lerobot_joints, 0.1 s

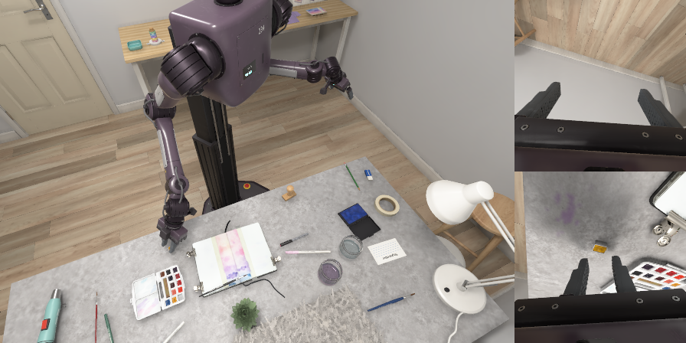R joints -47 -7 33 98 12 -46 58, 43 -502 789, -10 -46 -88, 99 -7 -8, 32. L joints -31 7 25 120 25 -69 31, 304 518 979, 23 52 -82, -94 34 -4, 110. Torso joints 901. Base. Camera 560 -644 1776, -34 51 -79, 84 54 -1
{"right_j1.pos": -47.3, "right_j2.pos": -7.0, "right_j3.pos": 32.5, "right_j4.pos": 98.0, "right_j5.pos": 11.7, "right_j6.pos": -45.6, "right_j7.pos": 57.7, "right_grip.pos": 29, "left_j1.pos": -31.4, "left_j2.pos": 6.8, "left_j3.pos": 24.8, "left_j4.pos": 120.5, "left_j5.pos": 24.8, "left_j6.pos": -69.1, "left_j7.pos": 30.7, "left_grip.pos": 100, "t1.pos": 900.9, "forward.pos": 0.0, "left.pos": 0.0, "turn_left.pos": 0.0}

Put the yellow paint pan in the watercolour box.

{"right_j1.pos": -50.2, "right_j2.pos": -5.6, "right_j3.pos": 32.7, "right_j4.pos": 98.8, "right_j5.pos": 5.7, "right_j6.pos": -42.9, "right_j7.pos": 55.2, "right_grip.pos": 29, "left_j1.pos": -31.4, "left_j2.pos": 6.7, "left_j3.pos": 24.8, "left_j4.pos": 120.5, "left_j5.pos": 24.8, "left_j6.pos": -69.1, "left_j7.pos": 30.7, "left_grip.pos": 100, "t1.pos": 900.9, "forward.pos": 0.0, "left.pos": 0.0, "turn_left.pos": 0.0}
